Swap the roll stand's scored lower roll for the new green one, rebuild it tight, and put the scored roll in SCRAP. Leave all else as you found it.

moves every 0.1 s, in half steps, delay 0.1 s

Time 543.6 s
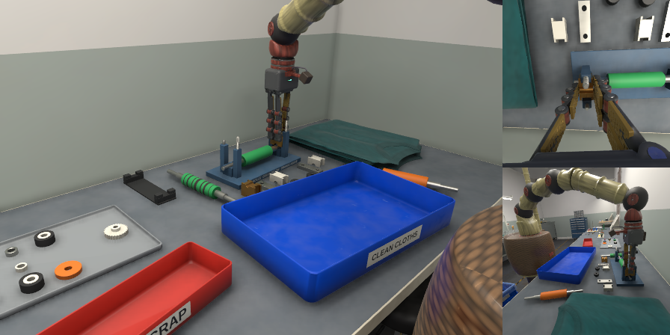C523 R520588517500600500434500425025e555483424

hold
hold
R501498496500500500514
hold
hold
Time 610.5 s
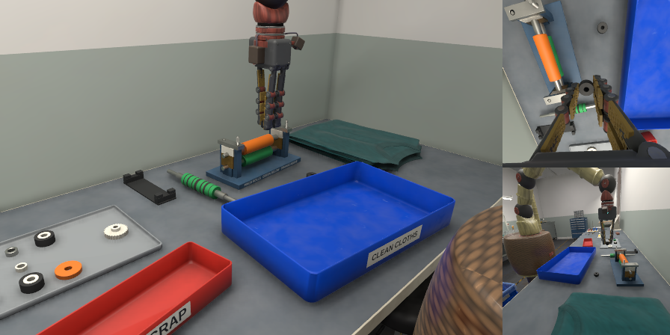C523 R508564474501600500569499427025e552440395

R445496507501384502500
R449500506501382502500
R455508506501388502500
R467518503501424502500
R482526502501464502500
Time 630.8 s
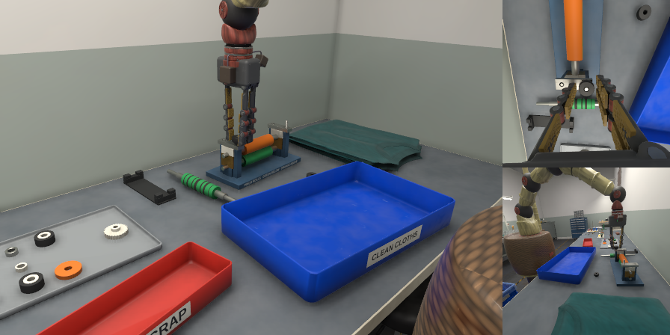C523 R492575476500600500584500446036e543452400

R501496497502376499500
R501496497500382500480
R501496497500418500500
R502496499500458500500
hold
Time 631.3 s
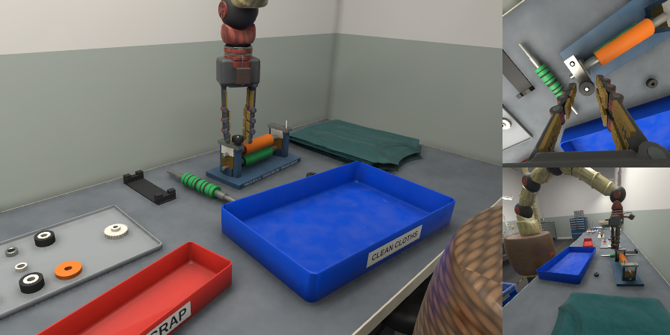C523 R492575476500600500594500533036e542452400

hold
hold
hold
hold
hold
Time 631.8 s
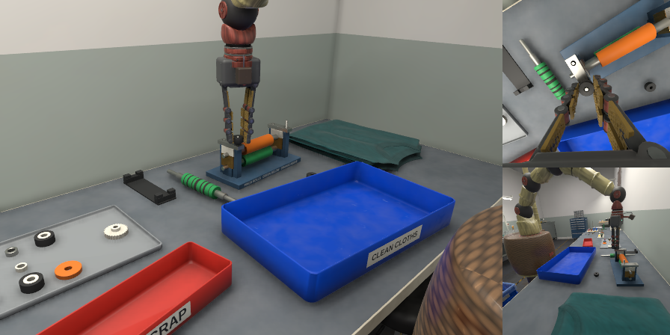C523 R492575476500600500593500536026e542452400

hold
R501496497
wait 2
R501496497501548502500
R501496497500598500500
R501496497500626500500
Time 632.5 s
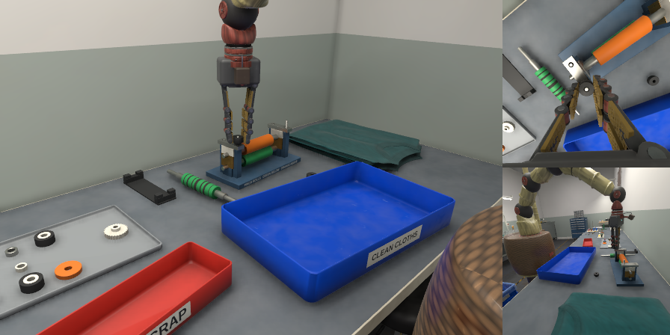C523 R492575476500600500599500515025e543452400

R501496497500628500500
R501496497500628500500
R501496497500626500500
R503496497500626500500
R503496497500628500500
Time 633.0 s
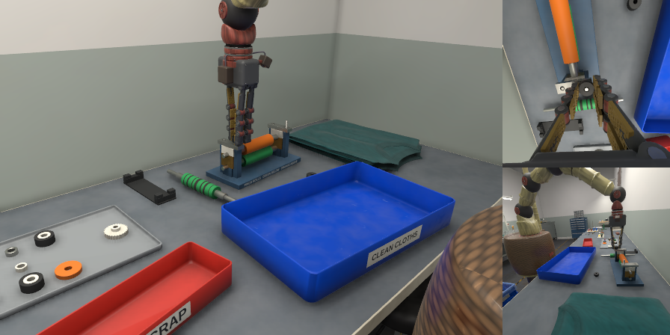C523 R492575476500600500558500418025e542452400

R503496497500628500500
R503496497500628500500
R502496495500628500500
R502496495500628500500
R502496495500628500500
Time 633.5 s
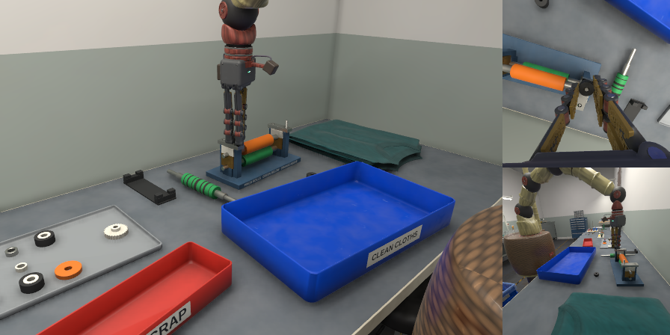C523 R492575476500600500452500412025e543452400

R502496495500628500500
R502496495500628500500
R502496495500626500500
R502496495500626500500
R501496496500628500500
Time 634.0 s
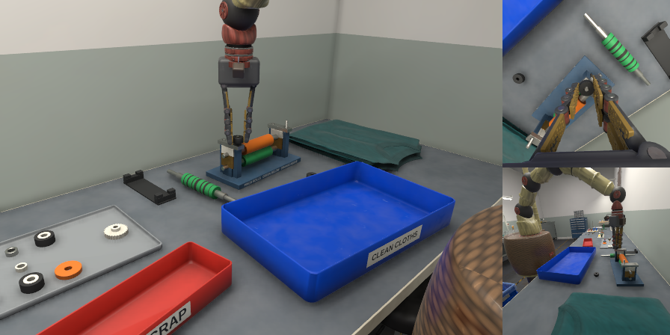C523 R493575476500600500400500504025e543452400

R501496496500628500500
R501496496500628500500
R501496496500628500500
R501496496500628500500
R501496496500628500500
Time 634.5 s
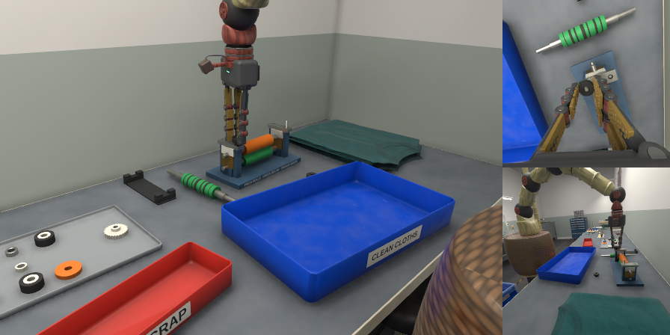C523 R493576476500600500461500592025e543452400

R501496496500620500511
R501496496500580500500
R501496496500534500500
R501496496500502500500
R501496496500492500500
